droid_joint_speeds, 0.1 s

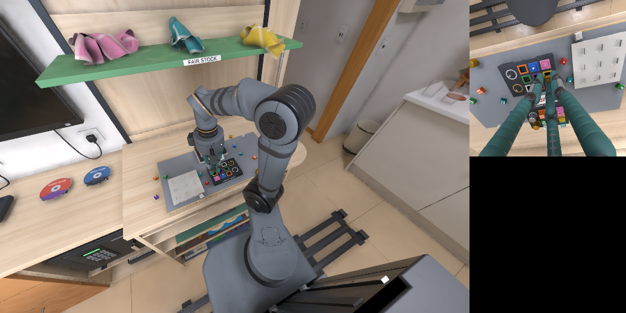R joints 20 -46 -7 120 -23 80 -28, 412 51 63, 0 0 -100, -53 85 0, 18. Torso joints 609. Base. Head -24 48. Camera 12 136 582, 61 -28 -74, -41 -91 0

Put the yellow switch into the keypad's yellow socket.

[-0.01, 0.01, 0.02, 0.12, 0.06, -0.18, 0.13, 0.92, 0.000, 0.000, 0.000, 0.00, 0.00, 0.00]
